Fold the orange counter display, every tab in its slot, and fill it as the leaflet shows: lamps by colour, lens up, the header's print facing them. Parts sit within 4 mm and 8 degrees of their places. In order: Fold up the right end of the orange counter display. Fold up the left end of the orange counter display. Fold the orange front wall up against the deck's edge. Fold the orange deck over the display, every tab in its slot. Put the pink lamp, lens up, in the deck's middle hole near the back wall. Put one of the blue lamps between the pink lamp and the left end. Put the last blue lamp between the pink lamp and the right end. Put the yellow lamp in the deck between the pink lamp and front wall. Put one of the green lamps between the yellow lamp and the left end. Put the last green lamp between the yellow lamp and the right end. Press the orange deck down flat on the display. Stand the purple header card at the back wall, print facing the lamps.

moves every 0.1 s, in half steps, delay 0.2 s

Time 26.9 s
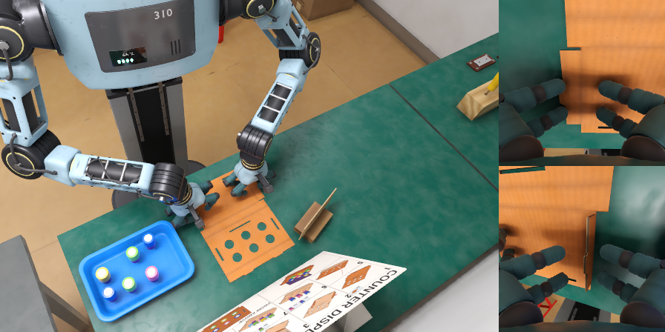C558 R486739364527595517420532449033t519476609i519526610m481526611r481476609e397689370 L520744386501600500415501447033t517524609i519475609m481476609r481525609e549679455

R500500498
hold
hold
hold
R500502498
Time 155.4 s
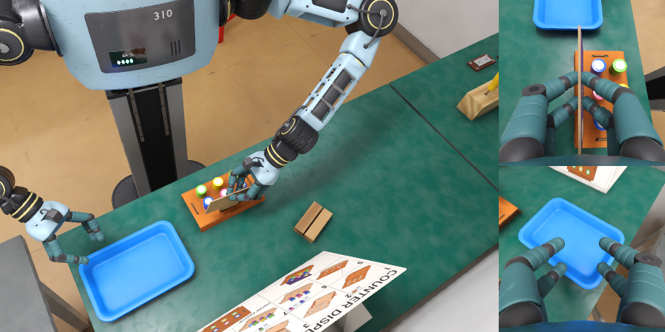C558 R431711326569567471461500408040t519472631i519528631m481528631r481472631e340623363 L511718366441575470450496587000t518504631i519491631m481493631r481505631e579636437

hold
hold
L502500504
L506500506t500479487m500535473r500467474
L508500508
L508500508
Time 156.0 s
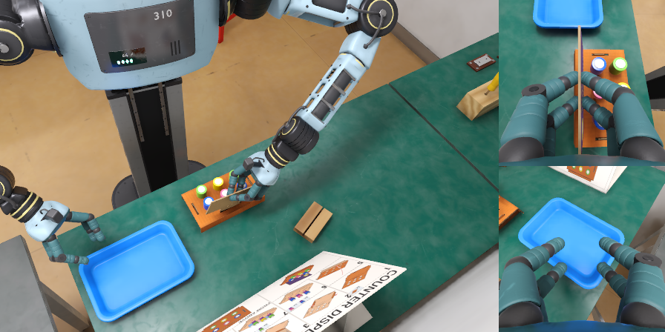C558 R431711326569567471461500408040t519472631i519528631m481528631r481472631e340623363 L511718367441575470450496587000t518504631i519491631m481493631r481505631e579637437

L504504506500500496500
L500506504500500494500
L494508502502500492500
L492508500502500490500
L490510500504500488500
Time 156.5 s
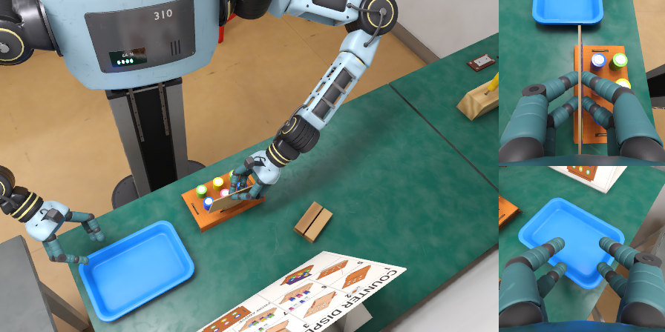C558 R431711326569567471461500408040t519472631i519528631m481528631r481472631e340623363 L512719367442576470450497587000t519504631i519492631m481493631r481505631e579636438

L490510502504502486500
L490510502502502486500
L490510500502500486500
L490510500502500488500
L490510498502500490500
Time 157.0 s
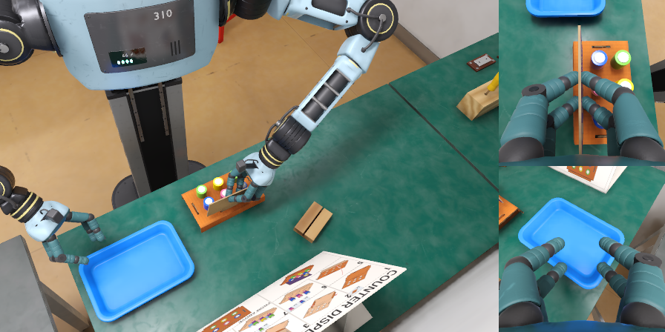C558 R431711326569567471461500408040t519472631i519528631m481528631r481472631e340623363 L510721367449581472451499587000t519504631i519492631m481493631r481505631e579637435

L492508498500500492500
hold
L496502500
hold
hold
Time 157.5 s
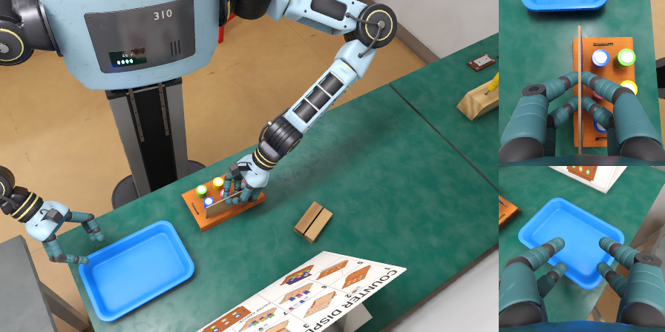C558 R431711326569567471461500408040t519472631i519528631m481528631r481472631e340623363 L509723367454585473450501587000t519504631i519492631m481493631r481505631e579639431

hold
L500502504496500498500
L498504504
L498504504496500498500
hold
hold
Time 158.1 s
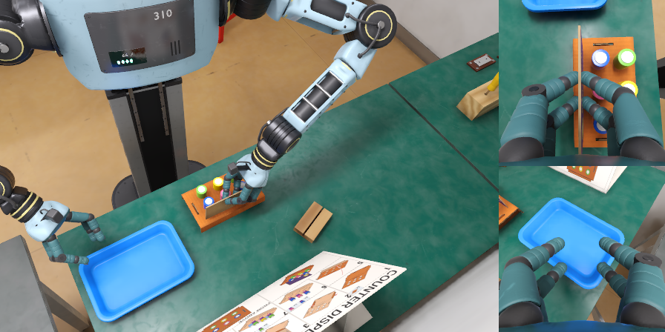C558 R431711326569567471461500408040t519472631i519528631m481528631r481472631e340623363 L509723367455585471450503587000t519504631i519492631m481493631r481505631e579639431

hold
hold
L500500502
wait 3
L500500502
hold
Lt500479488i500534474
hold
Lt500486492i500525484m500526483r500476484
Lt500496498i500507496m500508496r500493496
Lt500502500i500498500m500498500r500502500
Lt500504500i500496500m500496500r500504500
